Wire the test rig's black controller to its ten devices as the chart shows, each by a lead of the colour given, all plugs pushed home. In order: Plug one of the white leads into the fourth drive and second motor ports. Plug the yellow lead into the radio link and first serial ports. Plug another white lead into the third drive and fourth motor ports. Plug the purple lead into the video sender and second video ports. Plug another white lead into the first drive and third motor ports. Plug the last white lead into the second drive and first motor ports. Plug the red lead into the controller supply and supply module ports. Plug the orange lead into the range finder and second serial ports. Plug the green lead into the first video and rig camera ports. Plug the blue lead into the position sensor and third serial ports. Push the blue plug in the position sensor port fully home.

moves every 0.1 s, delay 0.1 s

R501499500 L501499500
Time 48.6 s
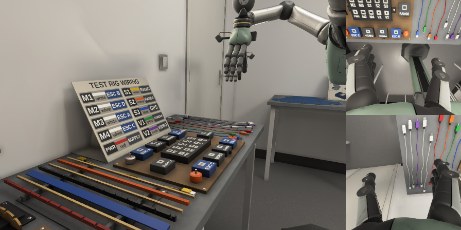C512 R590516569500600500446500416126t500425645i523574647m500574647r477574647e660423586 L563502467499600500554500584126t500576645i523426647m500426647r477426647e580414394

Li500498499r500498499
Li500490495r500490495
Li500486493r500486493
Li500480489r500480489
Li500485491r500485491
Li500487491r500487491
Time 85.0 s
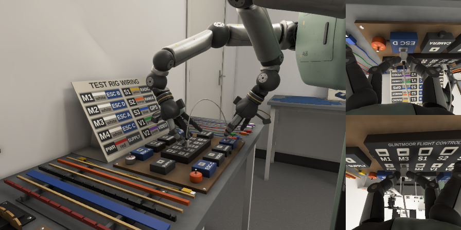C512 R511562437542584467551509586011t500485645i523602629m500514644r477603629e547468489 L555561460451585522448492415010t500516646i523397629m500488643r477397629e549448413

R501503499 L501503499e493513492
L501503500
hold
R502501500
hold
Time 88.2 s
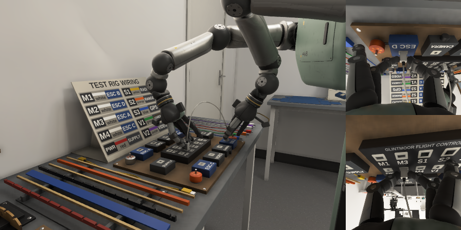C512 R511565437543585469553504584015t500485644i523590639m500517645r477580644e548471486 L555563460451585522448492415014t500517645i523413641m500485644r477413641e546454411

R494478505t500484501i500509493m500514502r500514492 L509484495
R492470505t500486501i500509493m500512502r500513491 L510476494t500502500i500497497m500499501r500497497e504481498
R490462506t500492501i500506495m500506501r500511492 L510467495t500504501i500491493m500498502r500491493e510464498
R490456507i500504496m500502500r500509493 L508461495i500489492m500498502r500489492e512456493
R491453507500501500500i500503498r500506495 L505455497i500488491m500498502r500488491e515451487
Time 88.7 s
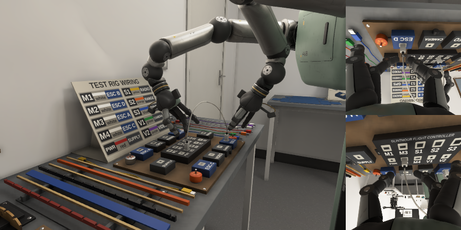C512 R506549440542585469554504584045t500469645i523600631m500531647r477598633e548460484 L559550458451585522448493415019t500519644i523409638m500483645r477409638e551439410

R493454506501503500500r500503497 L502450498i500492494m500498501r500492494e517449479
R501462504503508501500e504474514 L501451497500501499500i500495496r500495496e512457469
R510471501504513502500e504475540 L499455492499502498500i500497498r500497498
R518481498506519504500e505486559 L497466484497503496500
R524488495508524505500 L495475476496504494500
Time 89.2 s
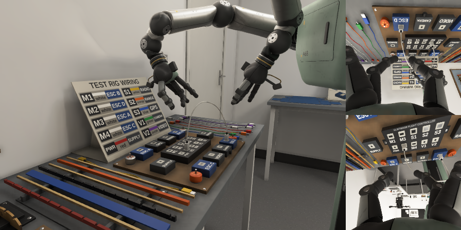C512 R505530442537587467563503578046t500468645i523603629m500531646r477602629e550448492 L559527455453585523447493416023t500521645i523398630m500481646r477398630e556420398

R526492493509527505500 L492486465496505492500i500498498r500498498
R526494492509530504500 L489494455495506489500
R525495492510531503500e507499524 L488498449494508488500
R524496492510530501500e505490508 L488499448493508488500
R523497492510530500500e502489497 L490499449492508488500
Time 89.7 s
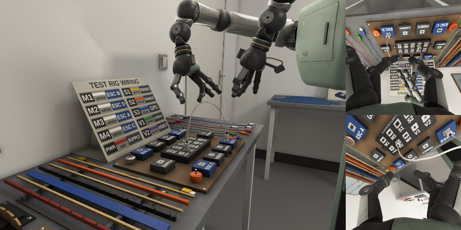C512 R517526439513594470593499536046t500468645i523602629m500531646r477602629e554448518 L554520435470594519437495423023t500521645i523399631m500481646r477399631e553421360

R522498494511531499500e501485489 L490499450491508487500
R521498495511530497500e502479482 L491500450491509487500
R519497495510530496500e502478479 L492500450490509487500
R518497495509529496500e503478477 L495500450488509487500e513498482
R516498496509528496500e502484477 L498500451487510487500e512487495
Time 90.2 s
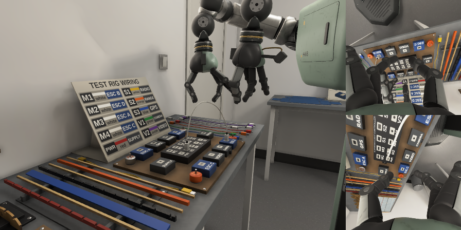C512 R528524435503599485598494480046t500468645i523602629m500531646r477602629e556439512 L549520407495600506425501434023t500521645i523399631m500481646r477399631e560428332

R514499498507524496500e502487479 L503500452485510487500e511478508
R511498498505519496500e502489483 L507499454484510487500e505479517
R507499500503511497500 L514499461482511487500e499478527
R503499501501504499500 L521500467482511487500e495479536
L523500476483510490500e495481538
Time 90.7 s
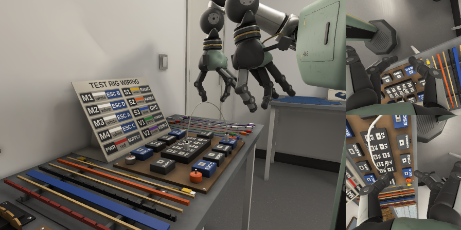C512 R534524433505600495582493443046t500468645i523602629m500531646r477602629e557431503 L552521380519596478414506449023t500521645i523399631m500481646r477399631e565419335

L523500485486508492500e495485536
L516500492491504495500e496491525
Le498496511
hold
hold
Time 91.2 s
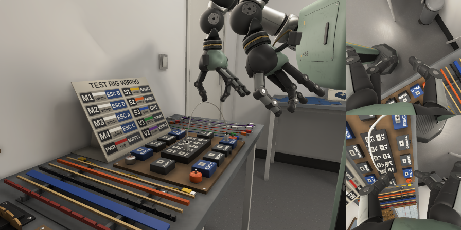C512 R534524433505600495582493443046t500468645i523602629m500531646r477602629e557431503 L561521372527586457409508458023t500521645i523399631m500481646r477399631e563412348

hold
hold
hold
R501500502 L502500502
hold
hold
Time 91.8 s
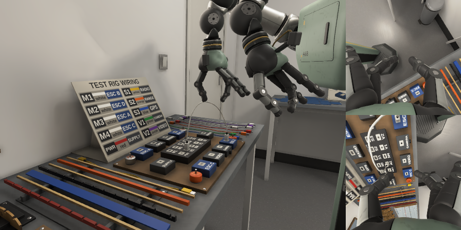C512 R534524433505600495582493443046t500468645i523602629m500531646r477602629e557432503 L561521372527586457410508458023t500521645i523399631m500481646r477399631e563412348

L501499501
hold
B503502504
B511509515
B522519532
B532528547
